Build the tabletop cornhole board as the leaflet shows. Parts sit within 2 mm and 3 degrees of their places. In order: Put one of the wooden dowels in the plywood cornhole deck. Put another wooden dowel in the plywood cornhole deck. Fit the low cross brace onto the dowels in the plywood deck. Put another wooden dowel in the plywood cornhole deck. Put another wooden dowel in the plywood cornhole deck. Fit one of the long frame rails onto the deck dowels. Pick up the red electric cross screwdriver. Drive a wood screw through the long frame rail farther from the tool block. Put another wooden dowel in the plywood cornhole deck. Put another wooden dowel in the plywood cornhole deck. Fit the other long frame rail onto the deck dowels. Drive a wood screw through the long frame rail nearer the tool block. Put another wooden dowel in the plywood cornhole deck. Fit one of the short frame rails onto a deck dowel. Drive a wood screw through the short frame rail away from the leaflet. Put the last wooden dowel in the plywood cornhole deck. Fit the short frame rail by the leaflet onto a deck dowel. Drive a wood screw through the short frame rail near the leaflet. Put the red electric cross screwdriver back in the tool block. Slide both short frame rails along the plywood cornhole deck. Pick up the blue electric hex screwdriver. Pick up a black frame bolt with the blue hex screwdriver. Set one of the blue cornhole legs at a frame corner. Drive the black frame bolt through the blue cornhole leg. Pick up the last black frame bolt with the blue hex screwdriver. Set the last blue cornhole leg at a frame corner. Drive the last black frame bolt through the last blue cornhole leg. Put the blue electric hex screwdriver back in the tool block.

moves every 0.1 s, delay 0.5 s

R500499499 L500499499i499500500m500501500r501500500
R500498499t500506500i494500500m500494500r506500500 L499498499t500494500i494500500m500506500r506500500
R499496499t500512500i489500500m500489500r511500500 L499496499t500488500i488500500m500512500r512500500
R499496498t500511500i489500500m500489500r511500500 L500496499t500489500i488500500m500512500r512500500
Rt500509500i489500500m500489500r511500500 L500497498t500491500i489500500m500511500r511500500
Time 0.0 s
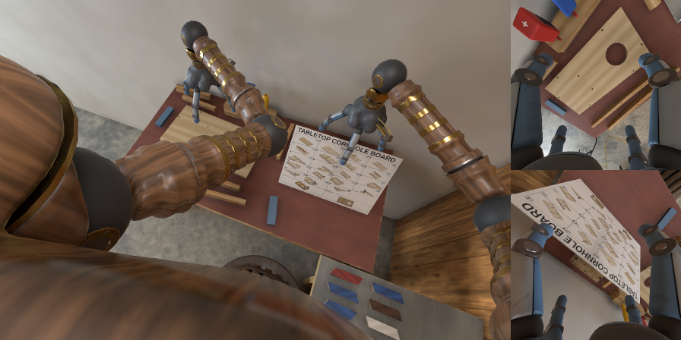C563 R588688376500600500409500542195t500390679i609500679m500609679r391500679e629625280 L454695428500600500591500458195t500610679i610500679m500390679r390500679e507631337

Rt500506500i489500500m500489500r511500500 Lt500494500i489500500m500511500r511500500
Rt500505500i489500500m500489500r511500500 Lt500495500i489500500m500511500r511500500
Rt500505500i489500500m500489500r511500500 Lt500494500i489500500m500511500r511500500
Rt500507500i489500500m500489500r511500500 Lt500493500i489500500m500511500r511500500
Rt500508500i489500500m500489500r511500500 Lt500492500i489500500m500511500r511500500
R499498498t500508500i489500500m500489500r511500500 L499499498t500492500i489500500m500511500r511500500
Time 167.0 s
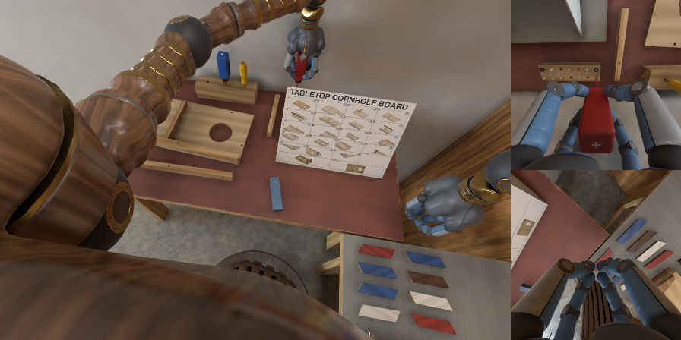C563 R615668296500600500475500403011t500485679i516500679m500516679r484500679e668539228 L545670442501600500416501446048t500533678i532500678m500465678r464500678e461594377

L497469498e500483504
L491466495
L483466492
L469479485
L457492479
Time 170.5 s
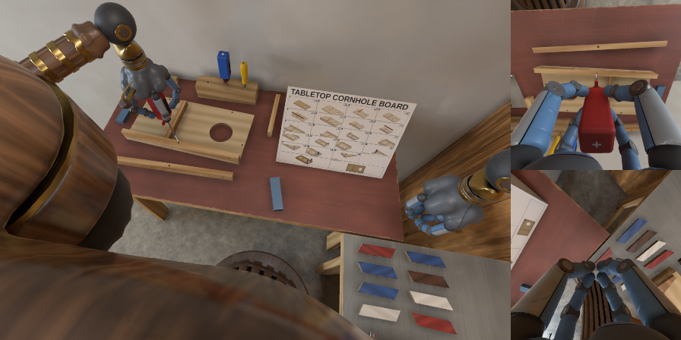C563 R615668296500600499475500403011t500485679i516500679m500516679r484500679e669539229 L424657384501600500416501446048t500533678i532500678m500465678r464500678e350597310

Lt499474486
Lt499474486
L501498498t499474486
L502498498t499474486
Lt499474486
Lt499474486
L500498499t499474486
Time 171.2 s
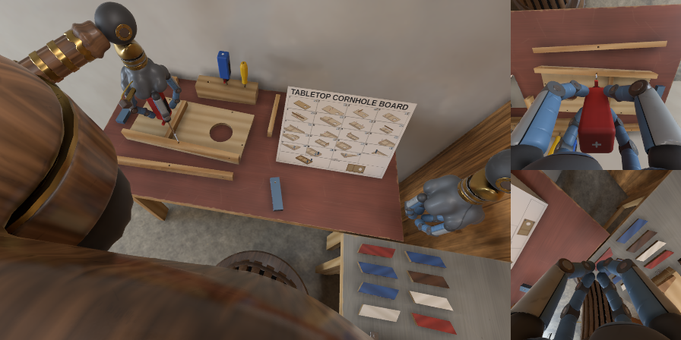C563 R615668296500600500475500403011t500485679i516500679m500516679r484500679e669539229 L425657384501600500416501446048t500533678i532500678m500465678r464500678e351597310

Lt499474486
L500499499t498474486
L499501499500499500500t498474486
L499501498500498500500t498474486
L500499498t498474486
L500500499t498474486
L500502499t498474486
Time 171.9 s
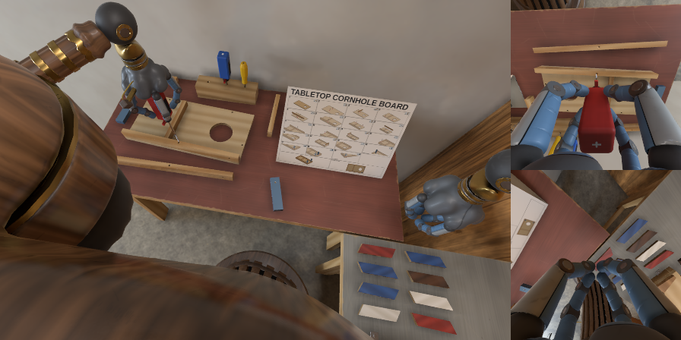C563 R615668296500600500475500403011t500485679i516500679m500516679r484500679e669539229 L425657384501600500416501446048t500533678i532500678m500465678r464500678e351597310

L501504498t498474486
L501504498t498474486
L500503499t498474486
Lt498474486
Lt498474486
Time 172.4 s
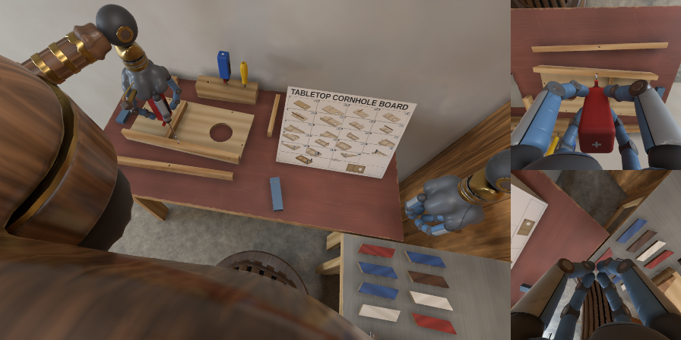C563 R615668296500600500475500403011t500485679i516500679m500516679r484500679e669539229 L425658384501600500417501445048t500533678i532500678m500465678r464500678e351598310

Lt498474486
Lt498474486
L500499498t498474486
L500507498t498474486
L500515499t498474486
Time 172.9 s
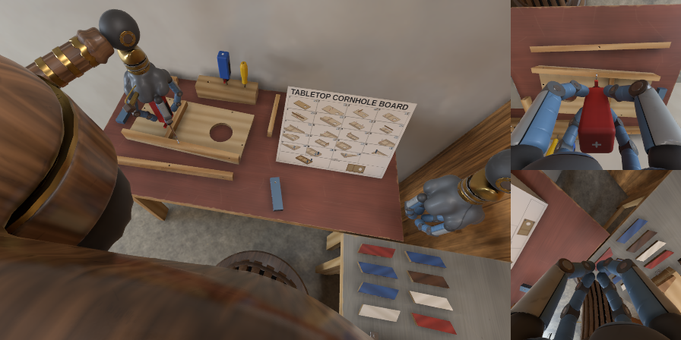C563 R615668296500600500475500403011t500485679i516500679m500516679r484500679e669539229 L425660384501600500417501445048t500533678i532500678m500465678r464500678e351599310

L500516499t498474486
L500513499t498474486
L501508499t498474486
L501505498t498474486
L501505498t498474487i466500480
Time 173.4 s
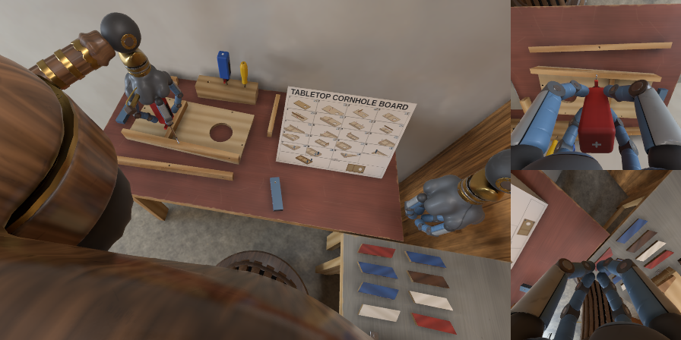C563 R615668296500600500475500403011t500485679i516500679m500516679r484500679e669539229 L425664384501600500417501445048t500533678i532500678m500465678r464500678e352601309

L500507499t498474487
L500507499t498474487r539502477
L500508499t500473485i464500478m500537479r537500479
hold
hold
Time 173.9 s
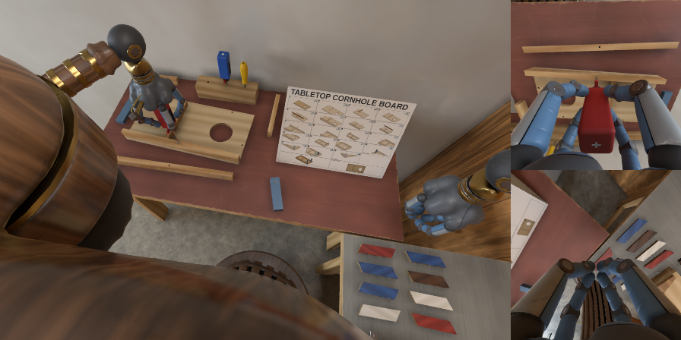C563 R615668297500600500475500403011t500485679i516500679m500516679r484500679e668539229 L425669384501600500417501444048t500533678i532500678m500465678r464500678e352604309

L500508498
hold
hold
L500508499
hold
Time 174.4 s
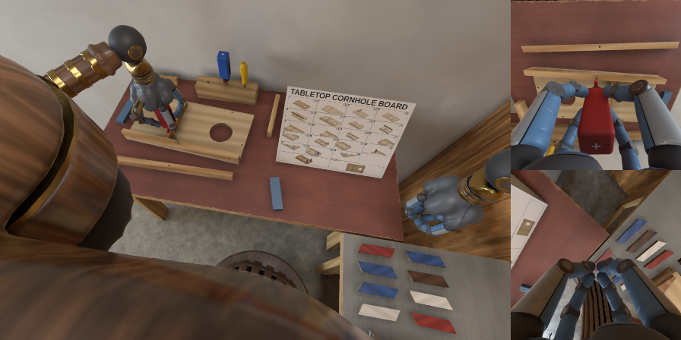C563 R615668297500600500475500403011t500485679i516500679m500516679r484500679e668539230 L424669384500600500417500444048t500532678i531499677m499465678r464500678e352604309

hold
L500508498
hold
hold
L500508499
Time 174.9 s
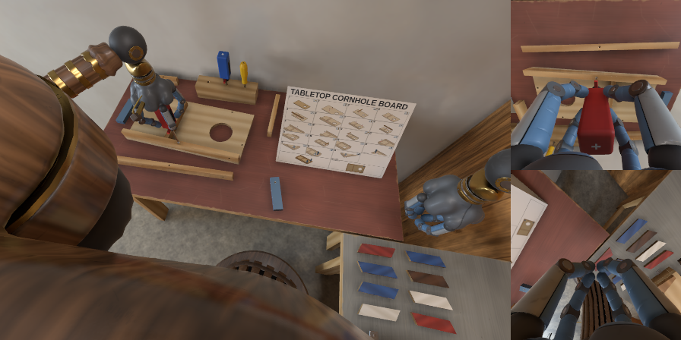C563 R615668297500600500475500403011t500485679i516500679m500516679r484500679e668539230 L425670384500600500417500444048t500532678i531499677m499465678r464500678e352604309

hold
hold
hold
L500507499
L500507498
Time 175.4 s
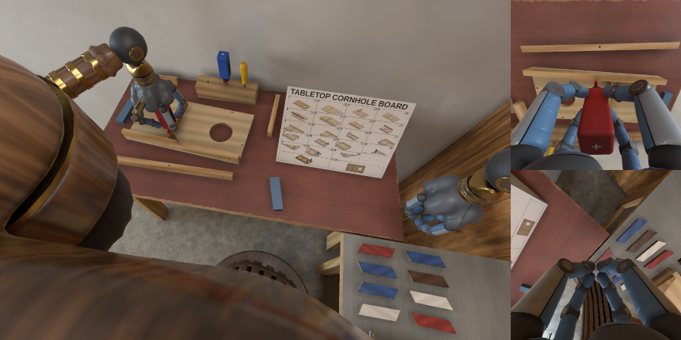C563 R615668297500600500475500403011t500485679i516500679m500516679r484500679e668539230 L425670384500600500417500444048t500532677i531499677m498465678r463500678e352604309

L500508498
hold
hold
hold
L500507499
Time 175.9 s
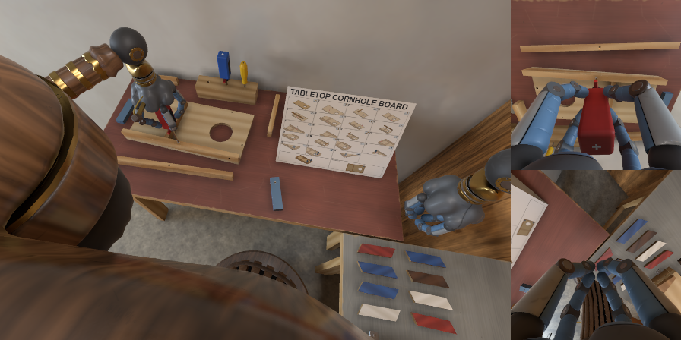C563 R615668297500600500475500403011t500485679i516500679m500516679r484500679e668539230 L425671384500600500417500444048t500532677i531499677m498465678r463500678e352605309

hold
hold
L500507498
hold
hold
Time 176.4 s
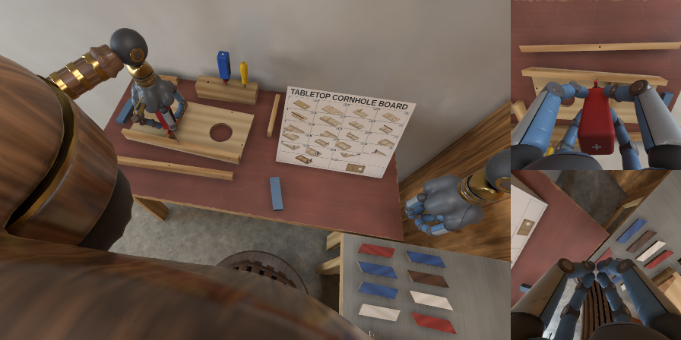C563 R615668297500600500475500403011t500485679i516500679m500516679r484500679e668539230 L425671384500600500417500444048t500532677i530497677m496465678r462502678e352605309

hold
hold
hold
hold
hold
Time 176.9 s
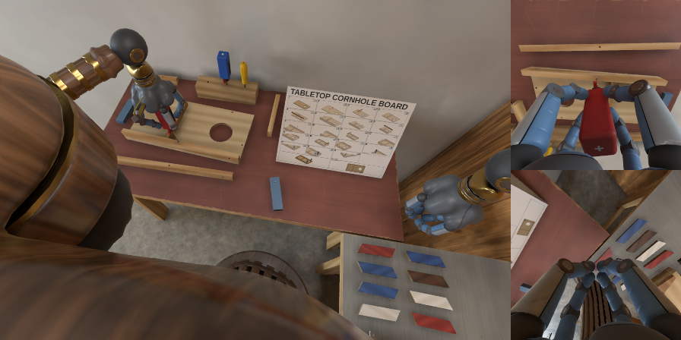C563 R615668297500600500475500403011t500485679i516500679m500516679r484500679e668539230 L424671384500600501418500443047t500532677i529496676m493465677r461503678e352605309

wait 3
L500499499
L500490499e499492505
L500479498
L503470497
L513468492500503500500t500474486i466501479m503538479r540500479
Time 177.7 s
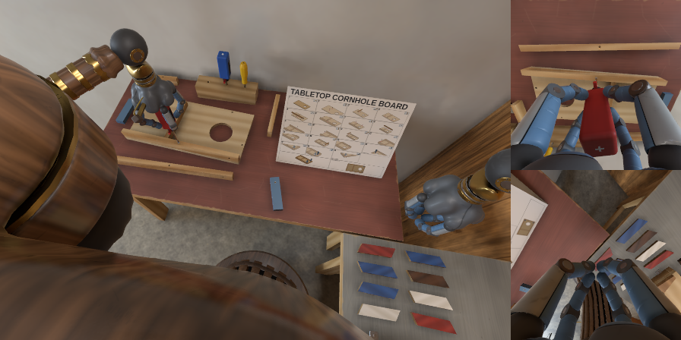C563 R615668297500600500475500403011t500485679i516500679m500516679r484500679e668539230 L424671384500600501418500443047t500532677i528495676m493465677r461504678e352605309

L525470487500506500500e502483519
L533474485500508500500e501469526
L534478484500508500500e504471527
L527483487500507500500e506485521
L519489490499505500500e505494515
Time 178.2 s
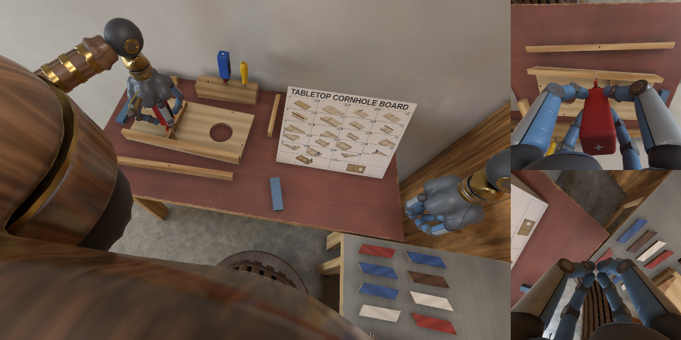C563 R615668296500600499475500403011t500485679i516500679m500516679r484500679e669539229 L426661383501600500417501445048t500532677i529497677m495465678r462502678e352599310

L509494494i466500478m502538478r540501478
L502497498500501499500
hold
hold
hold
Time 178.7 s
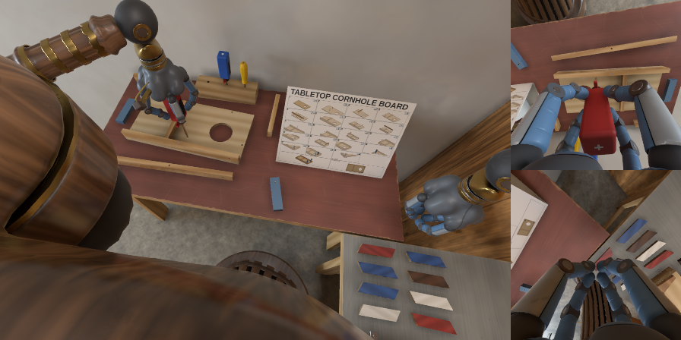C563 R615668296500600499475500403011t500485679i516500679m500516679r484500679e668539229 L441650376500600500410500456048t500532678i529497677m495465678r462502678e353589322

hold
B500502502
B501507510
B502515522
L497500500i466500478m502537478r540502478 B503524534
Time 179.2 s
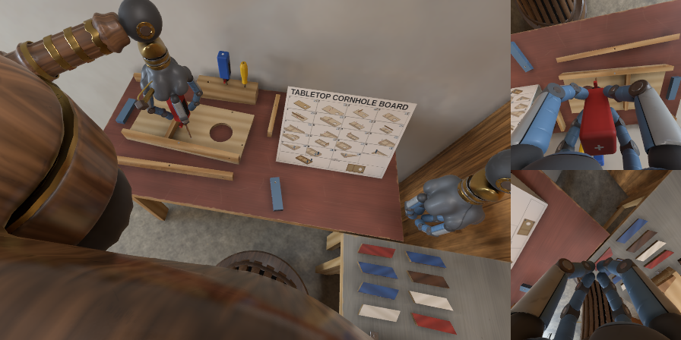C563 R615668296500600500475500403011t500485679i516500679m500516679r484500679e669539229 L443649375501600500409501458048t500532678i529496677m494465678r461503678e353589322

B503532544
B503538552
B503543560
B503547567
B503550572
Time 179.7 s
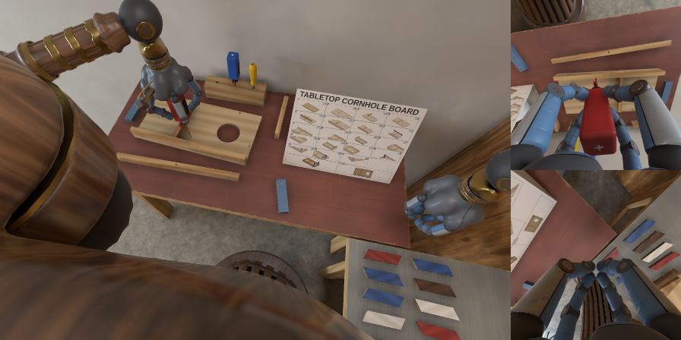C563 R614669297500600500474500403011t500485679i516500679m500516679r484500679e667539230 L442649376500600500409500458048t500532678i529496677m494465678r461503678e351589323

B503552574
B503553575
B504553575
Lt501474486i467499479m502537479r540502478 B504551573
B503548568
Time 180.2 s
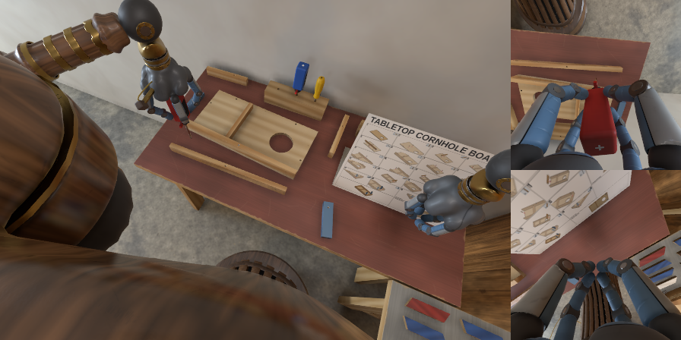C563 R615668296500600500475500403011t500485679i516500679m500516679r484500679e668539228 L442649375500600500409500458048t500532678i529496677m494465678r461503678e353589321

B503544562
B503538555
B503532546
B502525536
B502517525
